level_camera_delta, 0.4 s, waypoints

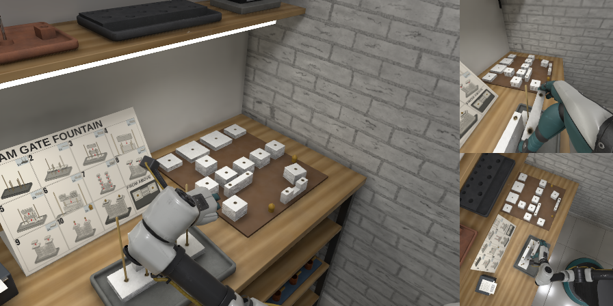R -68 581 611, -35 83 43, 75 -3 66, 96, tips 16 -17 119, 21 110 121, 4 110 123, -12 105 121, -28 102 103. Base. Camera 1575, 3 56 83, 100 -6 0

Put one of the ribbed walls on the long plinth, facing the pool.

R445505480501502501500t500503501i500497501m500498501r500499500l500502499 B500500500
